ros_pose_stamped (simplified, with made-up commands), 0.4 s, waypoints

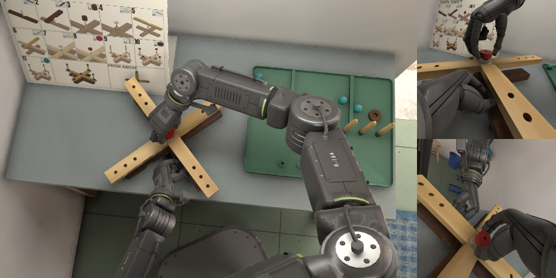R 486 -53 101, -2 2 -100, -35 94 2, 36, tips 13 15 105, 20 63 106, 5 64 105, -8 34 56, -18 33 50. L 403 -52 33, 15 -68 -71, -98 -20 0, 0, tips 15 -33 104, 14 -44 104, 6 -37 61, -8 -34 55, -18 -33 49. Base. Camera 186 -37 1130, 23 -10 -97, -40 -92 0
right_pose: {position: {x: 0.4857, y: -0.0528, z: 0.1006}, orientation: {x: 0.176, y: -0.984, z: -0.012, w: 0.006}}
right_gripper: {position: 0.0360}
right_thumb: {thumb_x: 0.0126, thumb_y: 0.0150, thumb_z: 0.1046}
right_index: {index_x: 0.0198, index_y: 0.0634, index_z: 0.1056}
right_middle: {middle_x: 0.0054, middle_y: 0.0639, middle_z: 0.1051}
right_ring: {ring_x: -0.0083, ring_y: 0.0335, ring_z: 0.0556}
right_little: {little_x: -0.0180, little_y: 0.0330, little_z: 0.0501}
left_pose: {position: {x: 0.4027, y: -0.0522, z: 0.0333}, orientation: {x: 0.718, y: -0.585, z: 0.294, w: 0.237}}
left_gripper: {position: 0.0000}
left_thumb: {thumb_x: 0.0152, thumb_y: -0.0334, thumb_z: 0.1038}
left_index: {index_x: 0.0140, index_y: -0.0441, index_z: 0.1041}
left_middle: {middle_x: 0.0055, middle_y: -0.0369, middle_z: 0.0607}
left_ring: {ring_x: -0.0079, ring_y: -0.0335, ring_z: 0.0547}
left_little: {little_x: -0.0182, little_y: -0.0334, little_z: 0.0493}
base: {forward: 0.0000, left: 0.0000, turn_left: 0.000}

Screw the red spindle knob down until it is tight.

right_pose: {position: {x: 0.4857, y: -0.0526, z: 0.0993}, orientation: {x: 0.169, y: -0.986, z: -0.012, w: 0.006}}
right_gripper: {position: 0.0244}
right_thumb: {thumb_x: 0.0126, thumb_y: 0.0200, thumb_z: 0.1046}
right_index: {index_x: 0.0198, index_y: 0.0574, index_z: 0.1056}
right_middle: {middle_x: 0.0054, middle_y: 0.0589, middle_z: 0.1051}
right_ring: {ring_x: -0.0083, ring_y: 0.0334, ring_z: 0.0556}
right_little: {little_x: -0.0174, little_y: 0.0331, little_z: 0.0494}
left_pose: {position: {x: 0.4023, y: -0.0520, z: 0.0292}, orientation: {x: 0.719, y: -0.585, z: 0.291, w: 0.236}}
left_thumb: {thumb_x: 0.0126, thumb_y: -0.0319, thumb_z: 0.1037}
left_index: {index_x: 0.0135, index_y: -0.0464, index_z: 0.1051}
left_middle: {middle_x: 0.0055, middle_y: -0.0369, middle_z: 0.0604}
base: {forward: 0.0000, left: -0.0001, turn_left: 0.000}
